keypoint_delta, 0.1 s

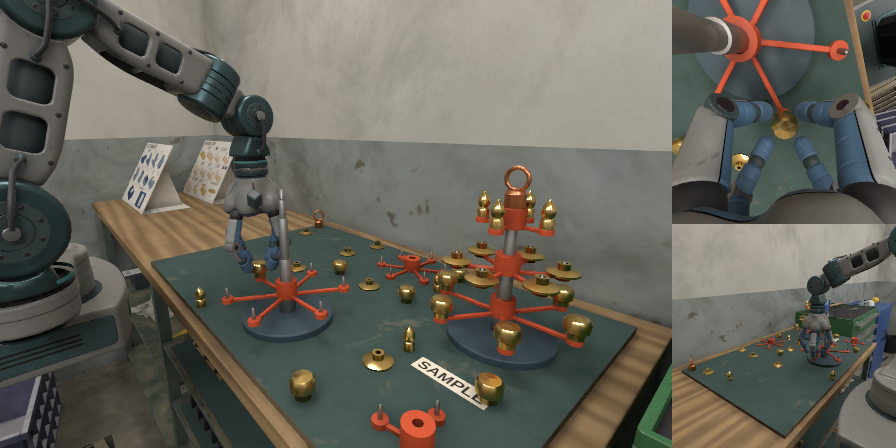R -151 247 654, 1 100 0, -86 1 51, 42, tips 0 -30 157, 30 0 157, 0 30 157, -30 0 157. Base. Camera 339, 0 26 96, 100 1 0

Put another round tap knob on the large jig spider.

R506475500503499498497499505t500498500i502500500m500502500r498500500 B500500500
